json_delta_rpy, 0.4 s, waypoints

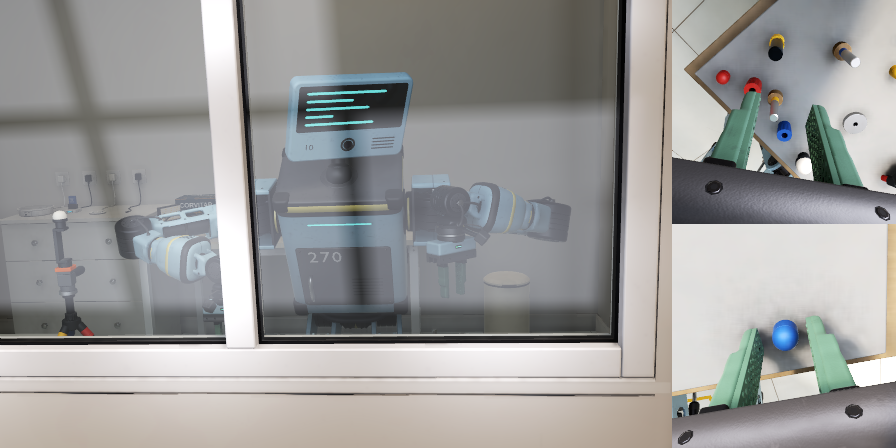R 347 -276 27, 0 0 -100, 0 -100 0, 34. L 432 286 192, 1 1 -100, 64 -77 0, 37. Base. Camera 2051 221 643, -98 -12 -17, -11 99 -4

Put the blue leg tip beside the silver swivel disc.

{"right": {"position": {"x": -0.1, "y": -0.2, "z": 0.3}, "grip": 0.00}, "left": {"position": {"x": -0.2, "y": -0.2, "z": -0.1}, "rotation": {"roll": -0.1, "pitch": -0.2, "yaw": -0.5}}, "base": {"forward": 0.5, "left": -0.2, "turn_left": 0.0}}
